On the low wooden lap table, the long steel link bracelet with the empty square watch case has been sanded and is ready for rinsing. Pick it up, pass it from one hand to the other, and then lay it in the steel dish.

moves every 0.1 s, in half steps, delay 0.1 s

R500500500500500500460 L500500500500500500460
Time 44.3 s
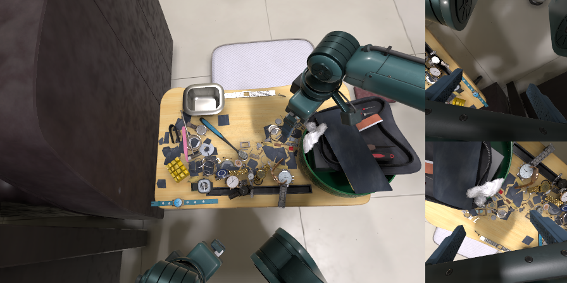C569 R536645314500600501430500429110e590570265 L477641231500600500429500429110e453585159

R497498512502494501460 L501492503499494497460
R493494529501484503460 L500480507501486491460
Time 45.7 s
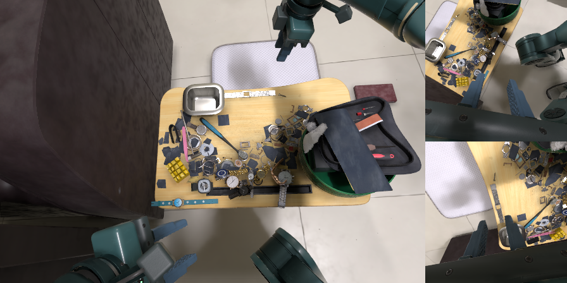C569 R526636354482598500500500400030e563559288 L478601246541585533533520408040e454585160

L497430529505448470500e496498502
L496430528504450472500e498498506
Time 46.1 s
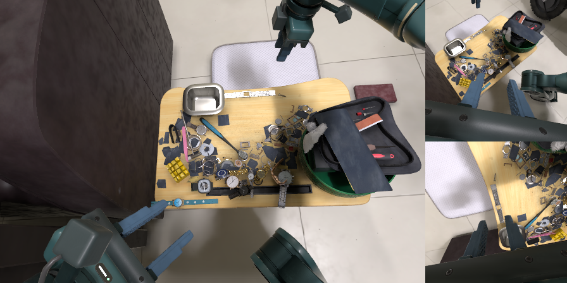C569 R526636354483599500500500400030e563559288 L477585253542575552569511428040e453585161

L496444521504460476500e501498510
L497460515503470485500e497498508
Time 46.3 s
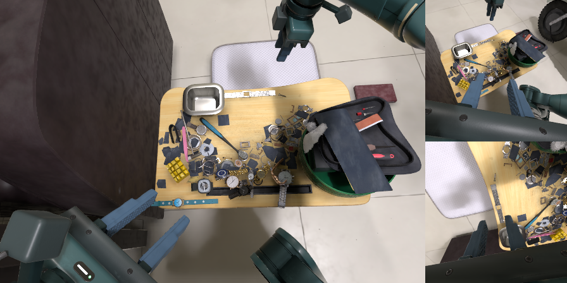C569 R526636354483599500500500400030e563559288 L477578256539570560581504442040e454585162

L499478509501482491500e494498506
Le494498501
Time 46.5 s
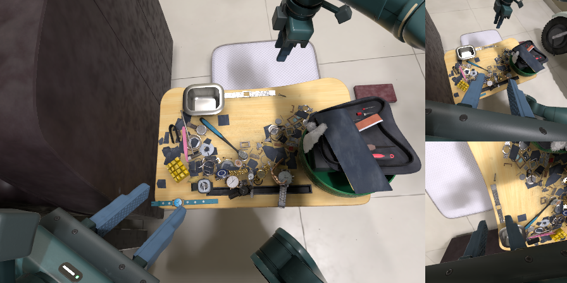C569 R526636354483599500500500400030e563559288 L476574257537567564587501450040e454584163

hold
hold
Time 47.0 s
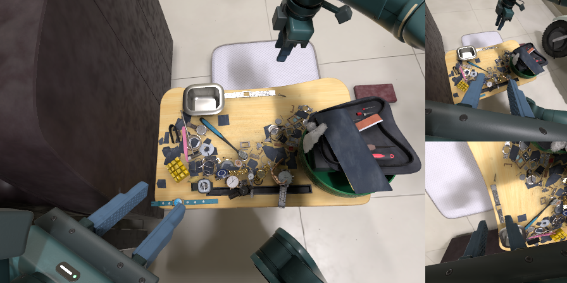C569 R526636354483599500500500400030e563559288 L476574257537567565587500451040e453584163

R500542500e500540500 L500542500e500540500
R500542500e500542500 L500544500e500542500
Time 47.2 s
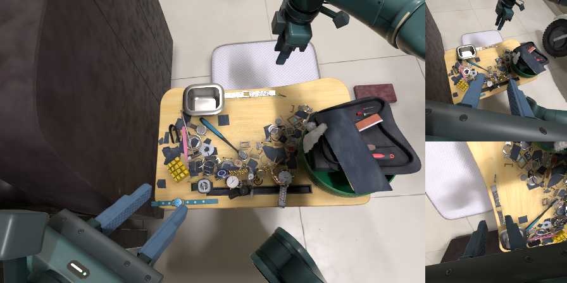C569 R526640354483599500500500400030e562562288 L476578257537567565587500451040e453587163

R500534500e503538499 L500536500e501538503
R500522500e503524499 L500520500e501524503
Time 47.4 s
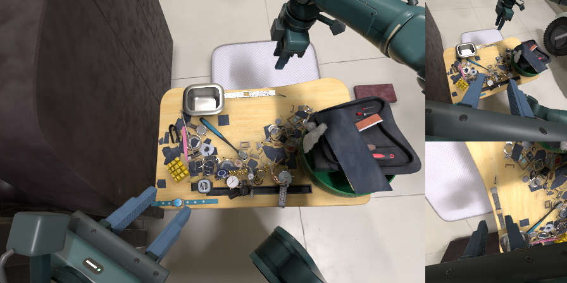C569 R526645354483599500500500400030e562567288 L476583257537567565587500451040e453592163

hold
L500500500
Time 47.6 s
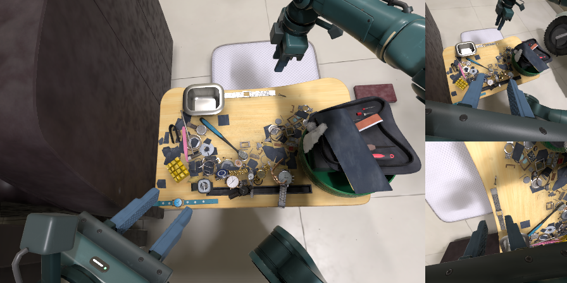C569 R526647354483599500500500400030e563570288 L476584257537567565587500451040e453595163

hold
hold
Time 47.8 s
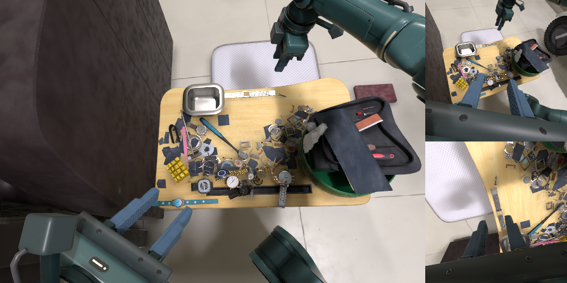C569 R526647354483599500500500400030e563570288 L476584257537567565587500451040e453595163

hold
L506504516500502500500e488494511
L516506534500504500500e490490527
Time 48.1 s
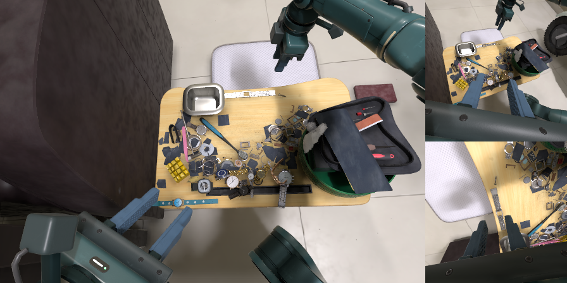C569 R526647354483599500500500400030e563570288 L476584257537567565587500451040e453595163

L526510558500506500500e498486547
L535512578500508500500e501478560
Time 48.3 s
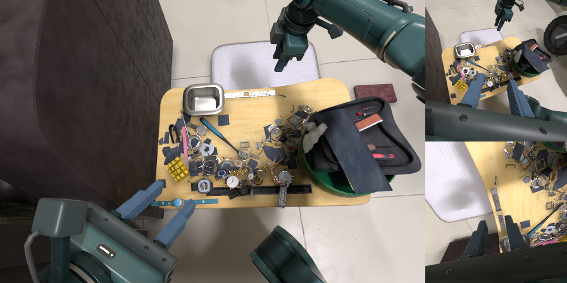C569 R526647354483599500500500400030e563570288 L478585261537567564586500450040e452594166

L537516592500510500500e513474571
L541516597500510500500e533474577
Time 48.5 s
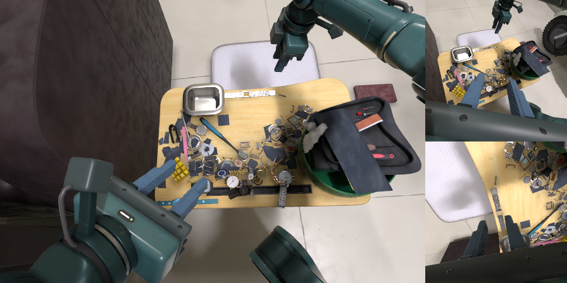C569 R526647354483599500500500400030e563570288 L482587269539567563585500447040e452591173

L541516594502510501500e535472574
L537514585503508499500e516464563
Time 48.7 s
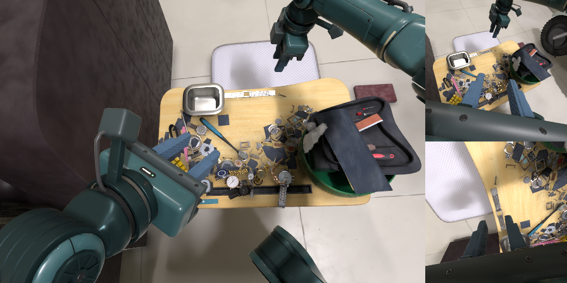C569 R526647354483599500500500400030e563570288 L486589280542567561582499443040e455588181

L527510564501506498500e504468548
L517506540e505478532
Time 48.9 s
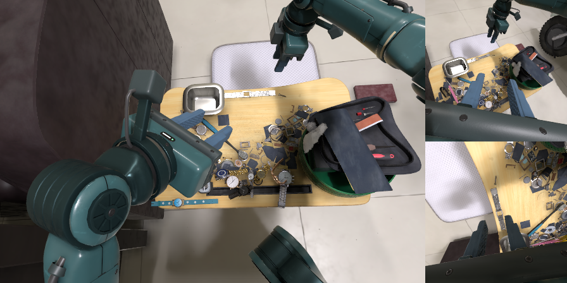C569 R526647354483599500500500400030e563570288 L491590289544567559580500441040e457584189

L509502518
L503500507502500501500
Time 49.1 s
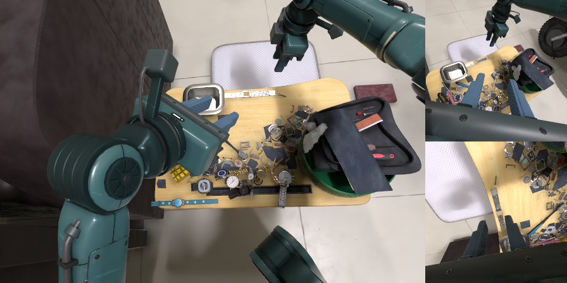C569 R526647354483599500500500400030e563570288 L493591294545567559580499439040e458582192

hold
hold
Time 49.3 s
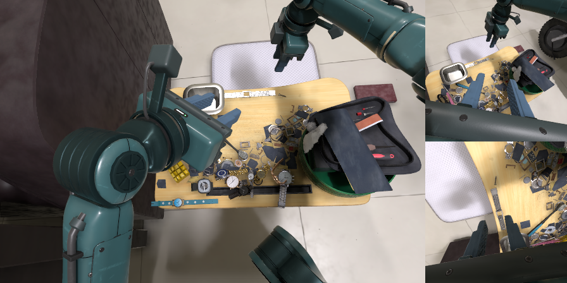C569 R526647354483599500500500400030e563570288 L493591295545567559580500439040e458581193

hold
R500510500e500512500 L500510500e500512500
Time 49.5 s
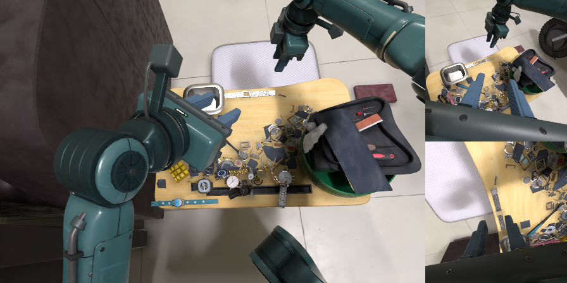C569 R526647354483599500500500400030e563570288 L493591295545567559580500439040e458581193

R500528500e500528500 L500528500e500528500
R500542500e498540499 L500542500e500540500
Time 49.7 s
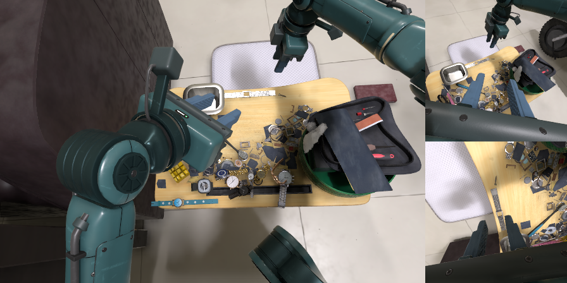C569 R526649354483599500500500400030e563571288 L493593295545567559580500439040e458582193

R499546502e497542501 L500546500e501542498
R499544502e500542500 L500544500e500542500
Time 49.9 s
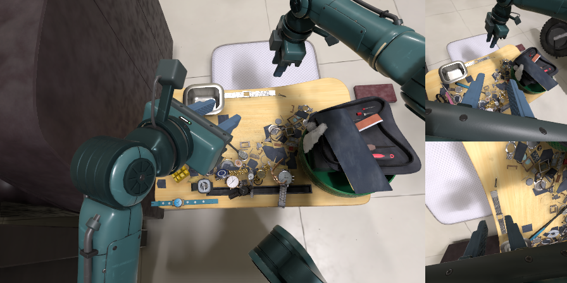C569 R526654354483599500500500400030e562575288 L493598295545567559580500439040e458587193

R500532500e506538499 L500532500e499536502
R500514500e506522499 L500514500e499520502
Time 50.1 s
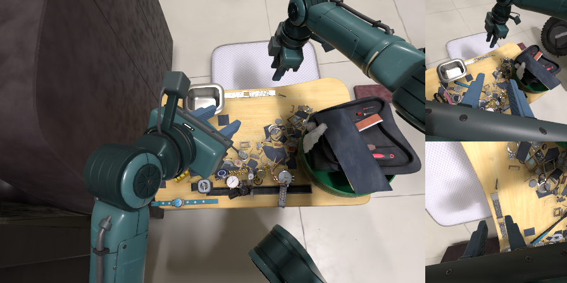C569 R526658354483599500500500400030e562580288 L493603295545567559580500439040e458591193

Re503504499 Le502504501
hold
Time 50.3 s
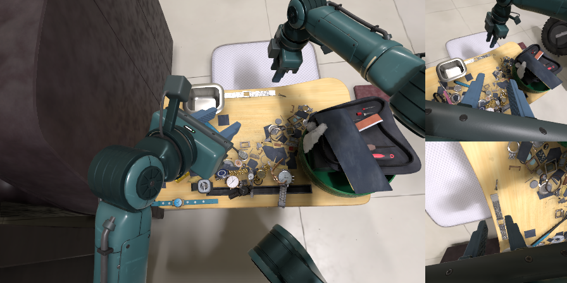C569 R526659354483599500500500400030e563583288 L493603295545567559580500439040e458594193

hold
hold
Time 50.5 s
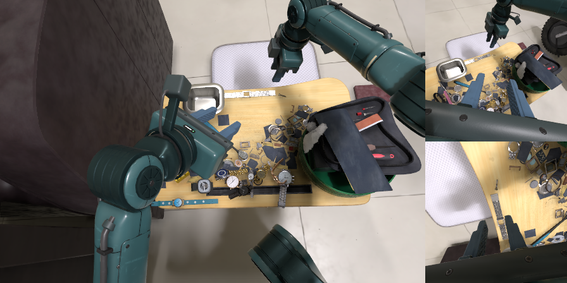C569 R526659354483599500500500400030e563582288 L493603295545567559580500439040e458594193

hold
R500506500 L501500498
R500514500e500514500 Le498508503
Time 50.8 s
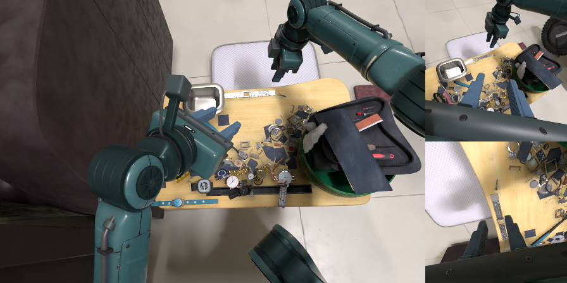C569 R526659354483599500500500400030e563582288 L493603295545567559580500439040e458594193

R500520500e503524499 L500500500e497514508
R501518498e503522499 L499500502e497514508
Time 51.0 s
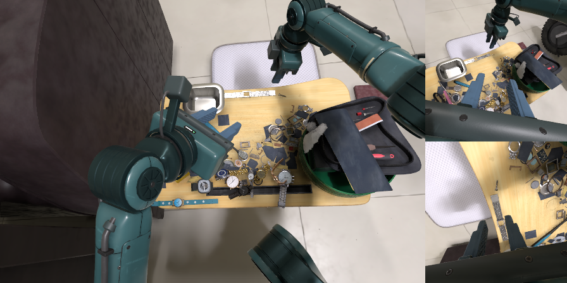C569 R526661354483599500500500400030e562583288 L493604295545567559580500439040e458595193

R500508500e503510499 Le499506504
Re500502500
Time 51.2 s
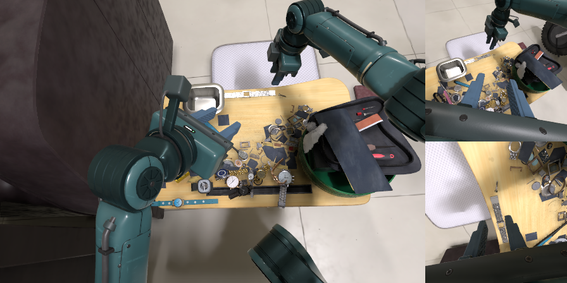C569 R526663354483599500500500400030e563586288 L493603295545567559580500439040e458596194

hold
hold
hold
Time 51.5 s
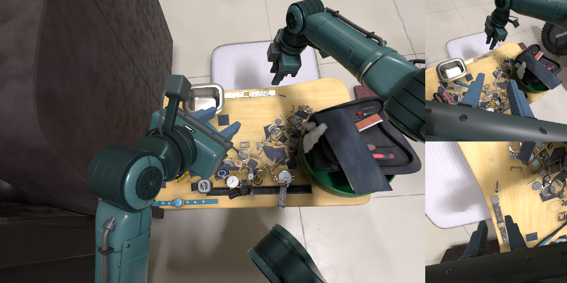C569 R526663354483599500500500400030e563586288 L493603295545567559580500439040e458597194

Le488496499
Le461486501
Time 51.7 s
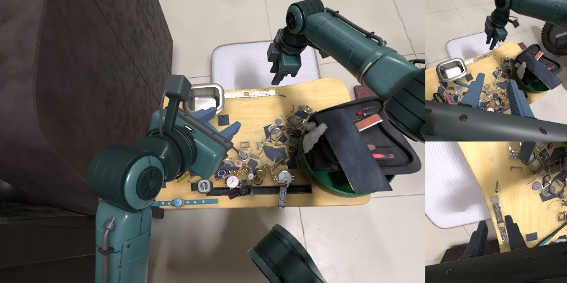C569 R526663354483599500500500400030e563586288 L493603295545567559580500439040e458597194

Le441474502
Le436466503
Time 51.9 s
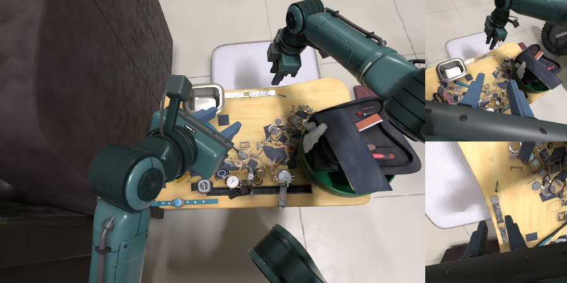C569 R526663354483599500500500400030e562586288 L493604295545567559580500439040e454595194

L500498500e437462504
Le441458506
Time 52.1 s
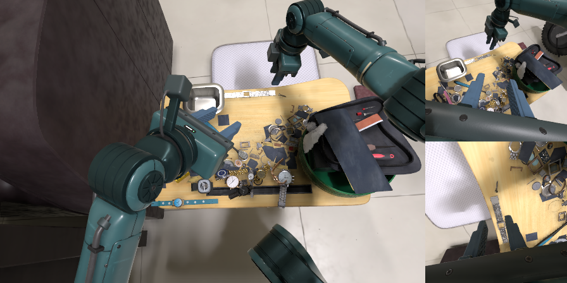C569 R526663354483599500500500400030e562586288 L493604295545567559580500439040e447592195

Le447454508
L498500499e466468504
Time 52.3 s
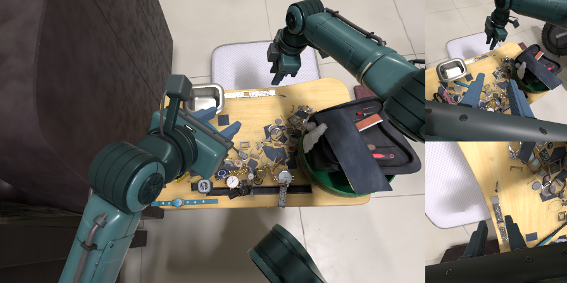C569 R526663354483599500500500400030e563586288 L493603295545567559580500440040e441587195

Le487488501
hold
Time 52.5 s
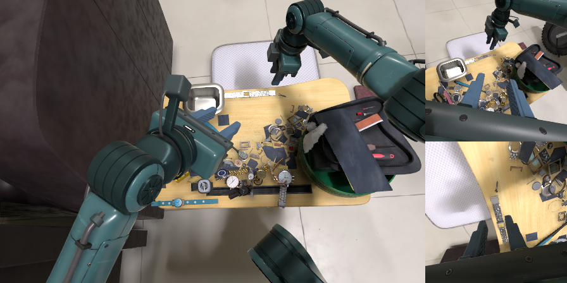C569 R526663354483599500500500400030e563586288 L493604295545567559580500439040e437583196

hold
hold
R500510500e500508500 L500510500e500510500
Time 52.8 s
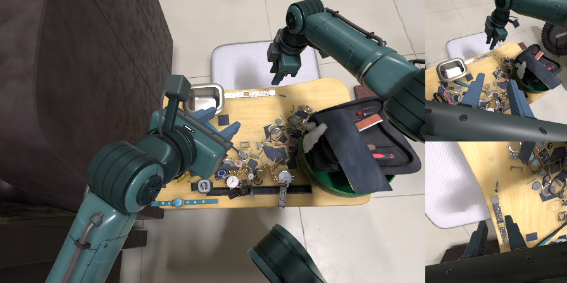C569 R526663354483599500500500400030e563586288 L493603295545567559580500439040e436583196

R500526500e500526500 L500526500e500526500
R500542500e498540499 L500542500e501540498
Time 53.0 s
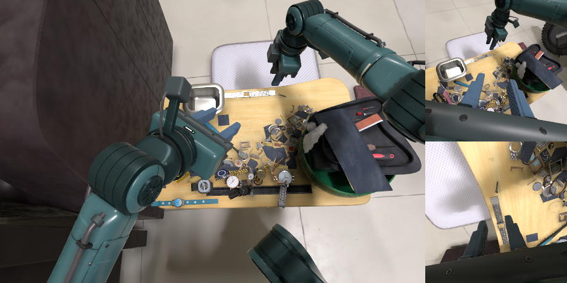C569 R526665354483599500500500400030e563587288 L493605295545567559579500439040e436584196

R500550500e496542499 L500550500e503546499
R500550500e493542500 L500552500e504546498
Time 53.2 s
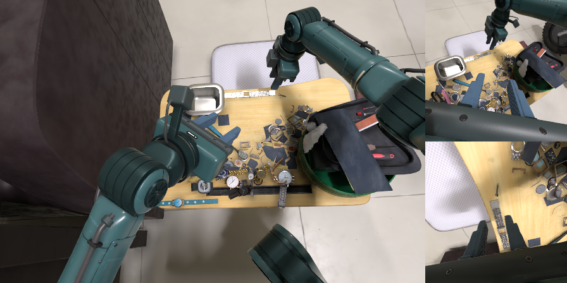C569 R526670354483599500500500400030e562591288 L493610295545567559579500439040e436588196

R500544500e497540501 L500544500e501542498
R500536500e503540499 L500534500e499538502
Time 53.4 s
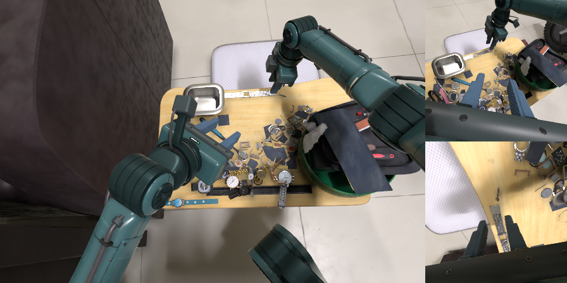C569 R526675354483599500500500400030e561596288 L493616295545567559579500439040e437593196

R500524500e510536499 L500522500e498530503
Re507518500
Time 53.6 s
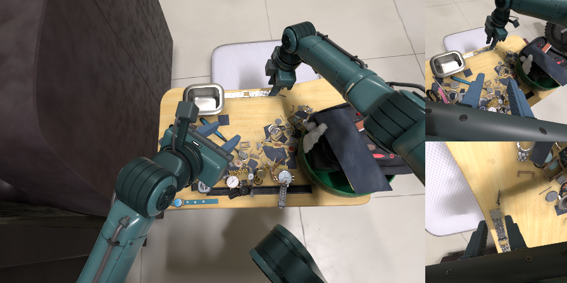C569 R526679354483599500500500400030e562600288 L493620295545567559579500439040e437598196

hold
hold
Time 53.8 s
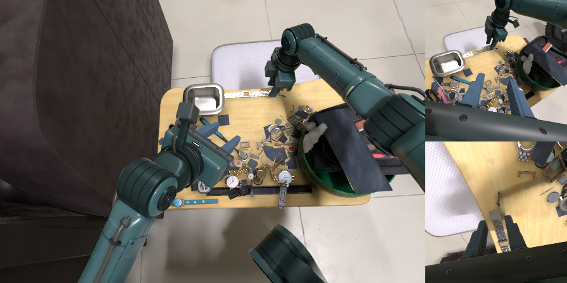C569 R526679354483599500500500400030e563603288 L493620295545567559579500439040e436599196

hold
L500502500
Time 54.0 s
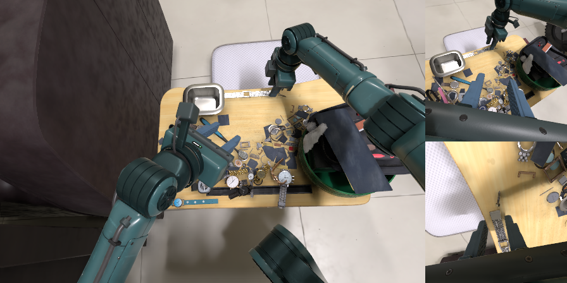C569 R526679354483599500500500400030e563602288 L493620295545567559579500439040e436599196

R500502500
R500506500
R498508499
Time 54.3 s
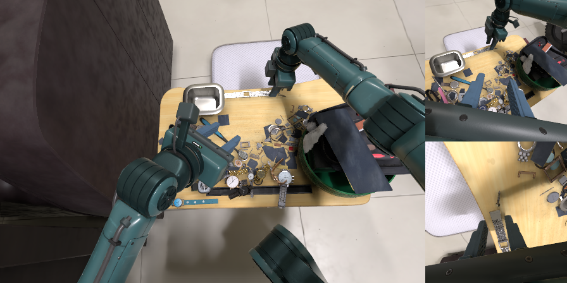C569 R526680354483599500500500400030e563602288 L493620295545567559579500439040e436599196

R498510499
R498510499
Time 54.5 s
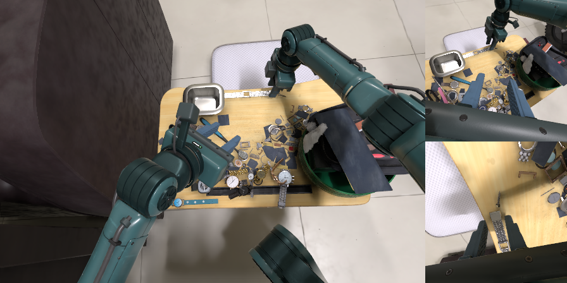C569 R526680354483599500500500400030e562603288 L493620295545567559579500439040e436599196

R497510498
R498510499
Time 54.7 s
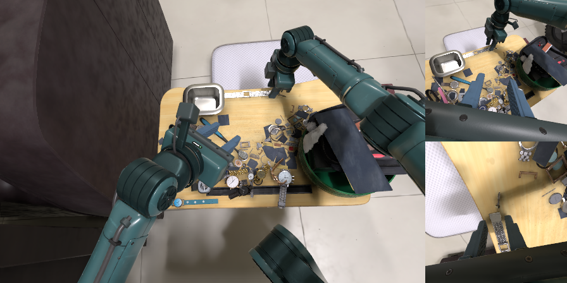C569 R525681354483599500500500400030e561603288 L493620295545567559579500439040e436599196

R500512500
R499510502
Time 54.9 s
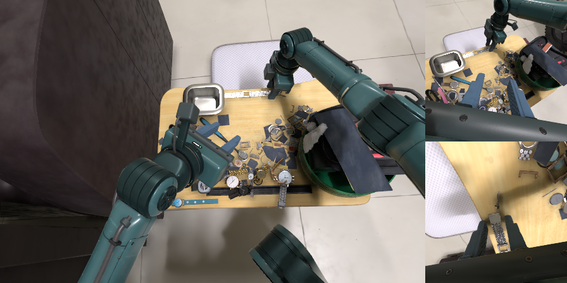C569 R525683354483599500500500400030e560603288 L493620295545567559579500439040e436599196

R500510500
R500512500
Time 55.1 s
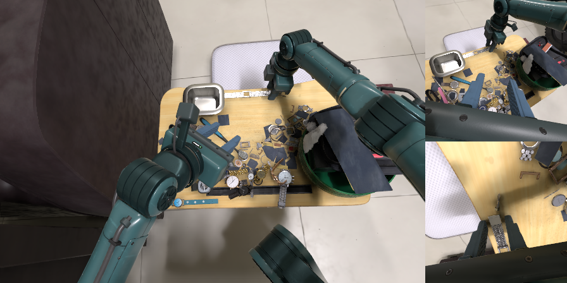C569 R525684354483599500500500400030e559603288 L493620295545567559579500439040e436599196

R500500500
hold
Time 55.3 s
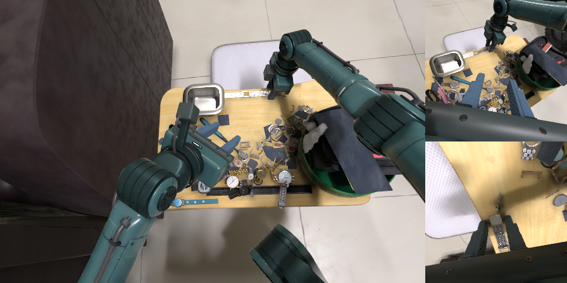C569 R525684354483598500500500400029e558602288 L493620295545567559579500439040e436599196

hold
hold
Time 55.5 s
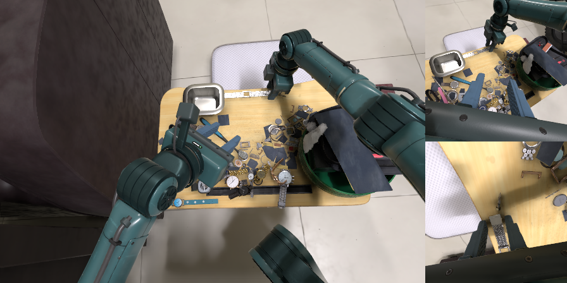C569 R525684354483599500500500400030e559603288 L493620295545567559579500439040e436599196

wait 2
R501500498500500500495
hold
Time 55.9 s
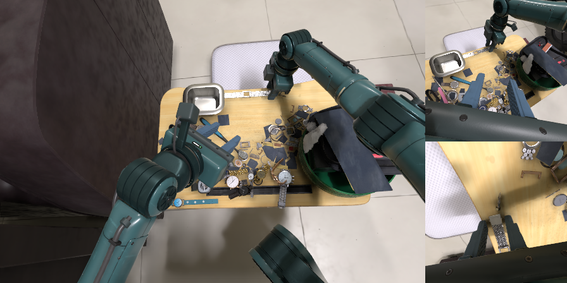C569 R525684354483599500500500400030e559603288 L493620295545567559579500439040e436599196

R500502500500500500495
R500502500500500500495
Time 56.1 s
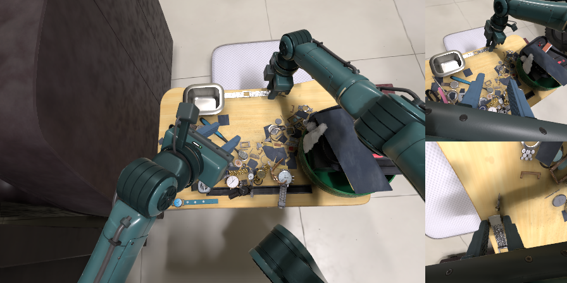C569 R525684354483599500500500400025e559603288 L493620295545567559579500439040e436599196

hold
R501502498500500500495
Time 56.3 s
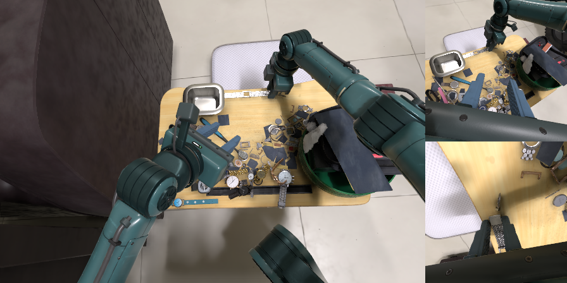C569 R525684354483599500500500400021e559603288 L493620295545567559579500439040e436599196

hold
R500502500500500500495
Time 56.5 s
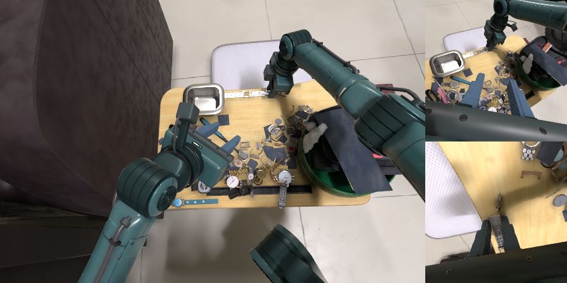C569 R525684354483599500500500400019e559603288 L493620295545567559579500439040e436599196

hold
hold
R500490500500500500490
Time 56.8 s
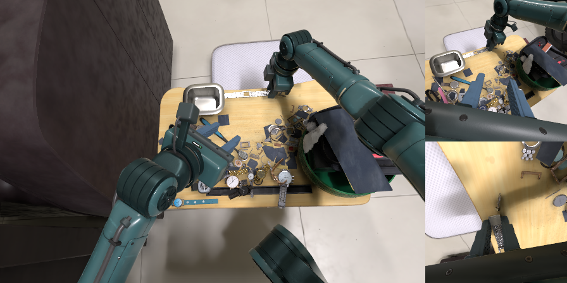C569 R525684354483599500500500400019e559603288 L493620295545567559579500439040e436599196

R500476500
R500454500
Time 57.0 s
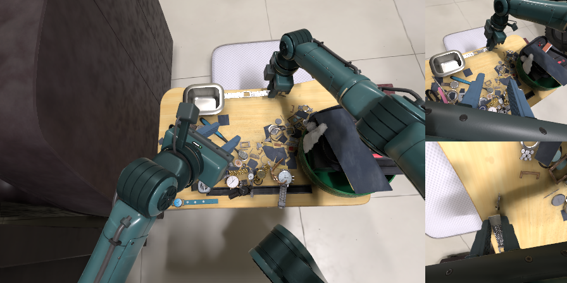C569 R525682354483599500500500400018e560603288 L493620295545567559579500439040e436599196

R500434500
R500410500
